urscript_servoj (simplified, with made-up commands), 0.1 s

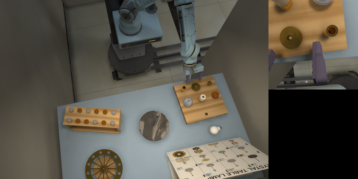R joints -56 36 -41 103 21 20 174, 611 231 860, 56 -1 -83, 8 -99 7, 65. Torso joints 371. Base. Camera 996 -148 1947, -35 6 -94, 21 98 -2
servoj([-0.9841, 0.6359, -0.7225, 1.8005, 0.3644, 0.3558, 3.0316])
rq_move(25)
set_torso([0.371])
set_base([0.000, 0.000, 0.0000])

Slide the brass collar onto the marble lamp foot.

servoj([-1.0512, 0.7152, -0.8130, 1.7378, 0.5101, 0.3989, 3.0286])
